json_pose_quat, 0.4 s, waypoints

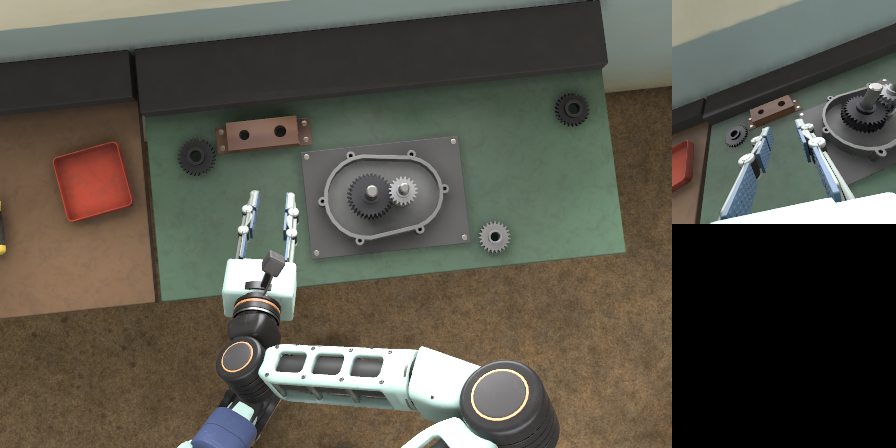R 418 266 90, 69 42 -59, 52 -85 0, 40. Camera 370 102 1427, 6 5 -100, 58 -82 -1
{"arm": {"position": [0.418, 0.266, 0.090], "rotation": [0.124, -0.858, -0.243, -0.436], "gripper": 0.040}}

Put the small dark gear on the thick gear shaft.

{"arm": {"position": [0.396, 0.409, 0.059], "rotation": [0.104, -0.867, -0.197, -0.446]}}
